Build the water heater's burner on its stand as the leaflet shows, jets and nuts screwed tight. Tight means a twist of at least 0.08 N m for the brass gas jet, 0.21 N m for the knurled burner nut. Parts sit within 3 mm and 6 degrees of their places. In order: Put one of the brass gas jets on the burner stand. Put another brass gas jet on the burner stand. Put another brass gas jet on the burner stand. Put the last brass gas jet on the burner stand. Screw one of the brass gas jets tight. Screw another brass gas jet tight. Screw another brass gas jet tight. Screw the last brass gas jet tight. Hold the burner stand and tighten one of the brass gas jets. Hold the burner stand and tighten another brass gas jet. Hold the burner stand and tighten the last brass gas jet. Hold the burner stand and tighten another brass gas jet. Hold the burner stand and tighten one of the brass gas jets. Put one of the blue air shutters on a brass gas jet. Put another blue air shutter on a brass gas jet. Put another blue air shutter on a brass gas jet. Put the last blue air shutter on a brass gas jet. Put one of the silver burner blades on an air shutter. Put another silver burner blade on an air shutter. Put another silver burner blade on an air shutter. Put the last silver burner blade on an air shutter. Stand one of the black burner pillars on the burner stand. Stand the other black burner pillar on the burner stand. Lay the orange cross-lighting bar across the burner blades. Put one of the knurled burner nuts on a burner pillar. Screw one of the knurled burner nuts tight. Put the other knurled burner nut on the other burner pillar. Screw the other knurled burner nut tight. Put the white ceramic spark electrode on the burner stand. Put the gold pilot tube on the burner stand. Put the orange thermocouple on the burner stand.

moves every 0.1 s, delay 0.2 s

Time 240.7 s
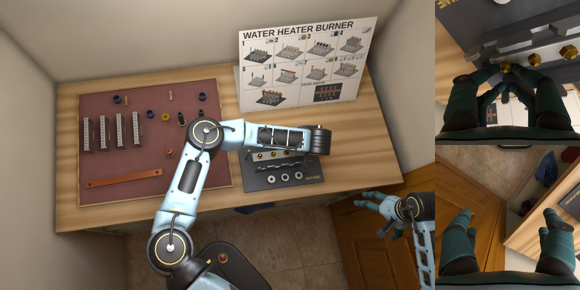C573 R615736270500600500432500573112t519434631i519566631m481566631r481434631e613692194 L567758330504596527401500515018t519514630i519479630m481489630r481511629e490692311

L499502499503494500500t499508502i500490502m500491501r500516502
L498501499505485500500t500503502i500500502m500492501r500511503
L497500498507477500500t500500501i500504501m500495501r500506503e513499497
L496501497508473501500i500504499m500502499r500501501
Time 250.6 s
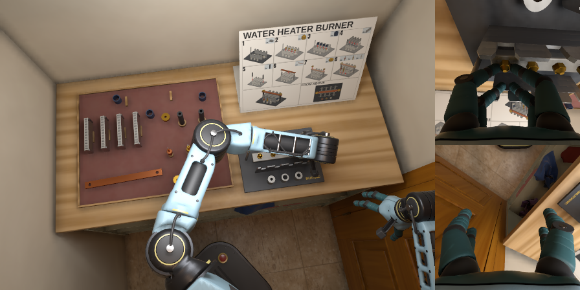C573 R614736270500600500431500573112t519434631i519566631m481566631r481434631e613692194 L566757329494593535402500481014t518511631i519481631m481491631r481509631e494692310

Lt500490496i500517494m500515492r500484492
Lt501480489i500533483m500530479r500470479
Lt501472482i500541472m500538467r500462467
hold
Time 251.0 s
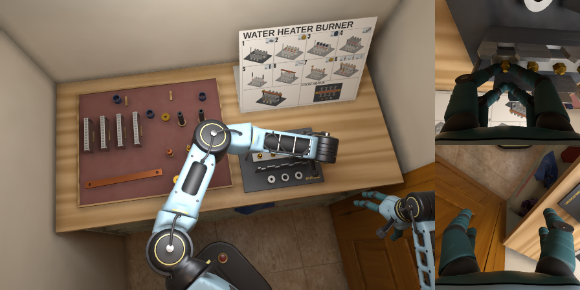C573 R615736270500600500431500573112t519434631i519566631m481566631r481434631e613692194 L566757329494593535402500481009t518509630i519484630m481495630r481505630e494692310

L500504501499504500500m500537468
L500504501498509500500t500473483i500540473
L501504501496513500500
L501504501496514501500
L501504500496515501500
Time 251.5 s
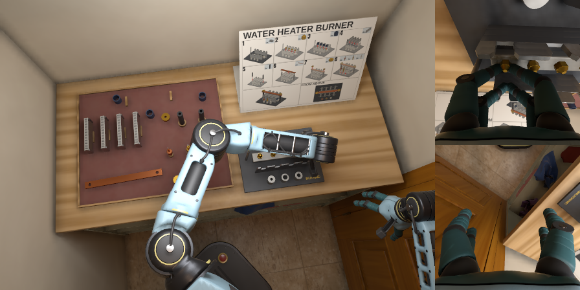C573 R614736270500600500431500573112t519434631i519566631m481566631r481434631e613692194 L566757330495594535401501485008t519509629i519484630m481495630r481505630e493692310

L501504500496516501500
L502504500496516500500
L502504500496516501500t500480488i500532481m500530478r500470478
L501504500497512501500t500493496i500512495m500511494r500489494e498498501
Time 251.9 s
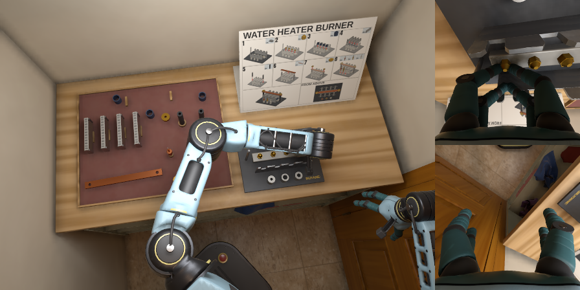C573 R615736270500600500431500573112t519434631i519566631m481566631r481434631e613692194 L567758330501595531400500503008t519508629i519484630m481495630r481504630e491692311

Lt500501500i500499500m500499500r500501500e499496501
Lt499503500i500497500m500497500r500503500
Lt500504500i500495500m500496500r500505500
L499503500500501500500t499507501i500492501m500491500r500513500
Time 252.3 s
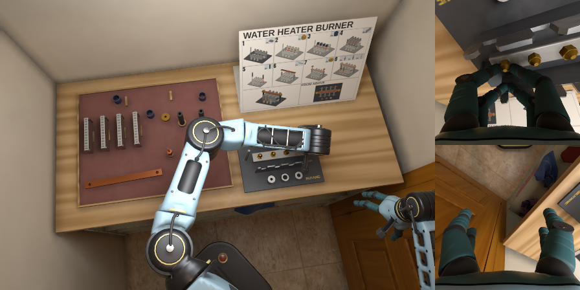C573 R615736270500600500432500573112t519434631i519566631m481566631r481434631e613692194 L567758330504596527401500514011t519510630i519483630m481493630r481506630e490691311

L499503500t500509502i500491502m500491501r500515501
Lt500509502i500490502m500492501r500517502
L499503500501499500500t500509502i500490502m500492501r500517503
L497502500503491500500t500509502i500490502m500491501r500518503
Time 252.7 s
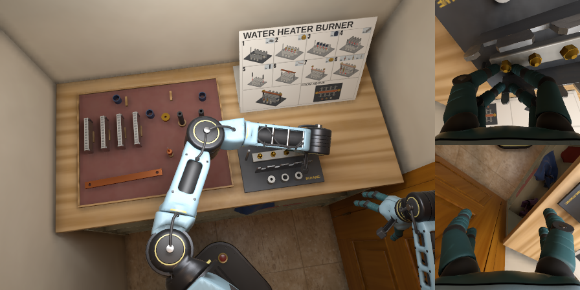C573 R615736270500600500432500573112t519434631i519566631m481566631r481434631e613692194 L568758330504596527401500515018t519514629i519480629m481488630r481509628e490691311

L496501499506482500500t500508503i500491502m500491501r500519504
L495501499508475501500t500502501i500502501m500495500r500509503
L495502499508473501500t500499501i500505500m500499500r500502502
L496504499506480501500t500497499i500505498m500506498r500497499
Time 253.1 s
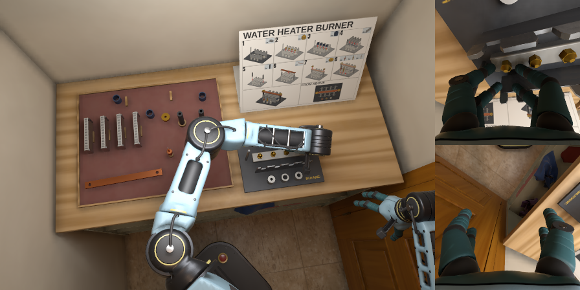C573 R615736270500600500432500573112t519434631i519566631m481566631r481434631e613692194 L567757330501595530400500503034t518521631i519470632m481480631r481520630e492691311

L498504499504488500500t501487496i500518494m500521492r500481493
Lt501478490i500534484m500534482r500467483
L499504503500498500500t500474485i500544474m500537474r500463475
L498504503498503501500t500480488m500527480r500473481
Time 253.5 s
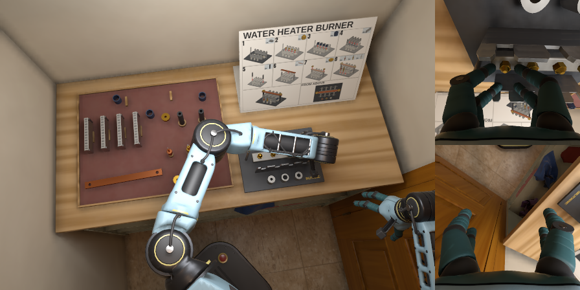C573 R614736270500600500431500573112t519434631i519566631m481566631r481434631e613692194 L566757329494593535402500483025t518516630i519474631m481487629r481516629e494692310

L499504504497508501500
Lt500482490
L499504502498505501500
Li500543474
